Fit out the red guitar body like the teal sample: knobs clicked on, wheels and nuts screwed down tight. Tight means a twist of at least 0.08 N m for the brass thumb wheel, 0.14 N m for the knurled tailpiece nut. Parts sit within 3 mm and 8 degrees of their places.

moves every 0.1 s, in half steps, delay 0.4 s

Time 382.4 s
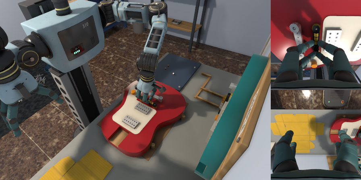C546 R424592322500600500560500580112t519434631i519566631m481566631r481434631e352562334 L501655387493600506439500421007t519512630i519489631m481492630r481508630e519585458

Lt500499500i500501500
Lt500502500i500498500m500498500r500502500
Lt500504500i500496500m500496500r500504500
Lm500496500r500504500
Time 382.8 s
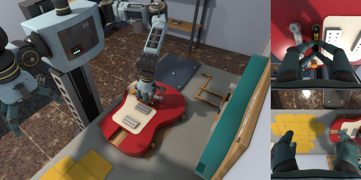C546 R424592322500600500560500580112t519434631i519566631m481566631r481434631e352562334 L501655387494600505439500421007t519512630i519489631m481492630r481508630e519585458

Lt500502500i500497500m500495501r500505501
Lm500495501r500505501
hold
L499494503t500501500r500503500
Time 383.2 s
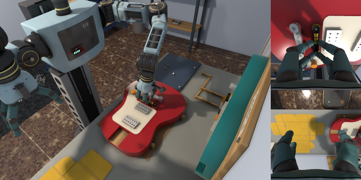C546 R424592322500600500560500580112t519434631i519566631m481566631r481434631e352562334 L501655387494600505439500421012t519515631i519486631m481490630r481510630e519585458

L499484503r500502500
L505470511500502500500m500499500
L515458526500504500500
L534456555500506500500
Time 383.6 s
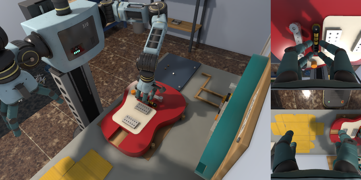C546 R424592322500600500560500580112t519434631i519566631m481566631r481434631e352562334 L501655387494600505439500421016t519516631i519484631m481485631r481515631e519585458

L555464592497510499500
L577478624497512497500
L591492646497516497500e520492652
L596504657498516496500e507500657
